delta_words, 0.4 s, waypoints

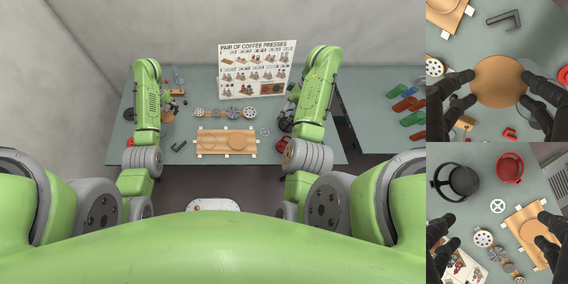R 330 606 421, 0 100 -1, -54 -1 -84, 105, tips 18 -61 147, 18 60 146, -18 60 146, -18 -60 146. L -224 670 444, 0 100 -1, -86 0 -51, 58, tips 19 38 146, 18 -36 147, -18 -36 146, -18 40 147. Base. Head 0 66. Camera 850, 0 91 40, 100 0 0

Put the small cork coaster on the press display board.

R right 102 down 95 away 60 tipaway 0 open 1t500500500i500500500m500500500r500500500 L right 136 down 85 near 45 tipaway 0 close 15t500494499i500516497m500516497r500480496 B500500500 E500500
